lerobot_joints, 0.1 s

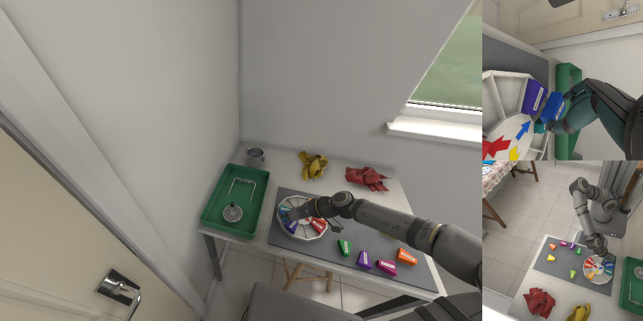R joints 64 54 69 121 -2 34 -137, 428 115 70, 48 28 -83, -51 86 0, 30, tips 12 10 105, 12 67 106, 5 38 53. Torso joints 506. Base. Camera 19 182 703, 70 21 -69, 29 -96 0
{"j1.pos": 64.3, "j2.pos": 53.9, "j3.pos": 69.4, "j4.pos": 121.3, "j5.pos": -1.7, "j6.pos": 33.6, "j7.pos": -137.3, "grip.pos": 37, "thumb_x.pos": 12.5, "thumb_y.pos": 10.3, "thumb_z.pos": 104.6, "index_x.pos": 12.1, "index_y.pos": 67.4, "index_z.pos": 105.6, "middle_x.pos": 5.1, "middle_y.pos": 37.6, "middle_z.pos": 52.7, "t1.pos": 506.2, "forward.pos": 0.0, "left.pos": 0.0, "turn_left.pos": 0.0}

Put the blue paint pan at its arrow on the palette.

{"j1.pos": 63.9, "j2.pos": 54.3, "j3.pos": 69.0, "j4.pos": 121.1, "j5.pos": -1.9, "j6.pos": 33.5, "j7.pos": -137.5, "grip.pos": 18, "thumb_x.pos": 13.6, "thumb_y.pos": 25.3, "thumb_z.pos": 102.6, "index_x.pos": 13.7, "index_y.pos": 51.7, "index_z.pos": 103.6, "middle_x.pos": 5.1, "middle_y.pos": 37.7, "middle_z.pos": 52.6, "t1.pos": 506.2, "forward.pos": 0.0, "left.pos": 0.1, "turn_left.pos": 0.0}
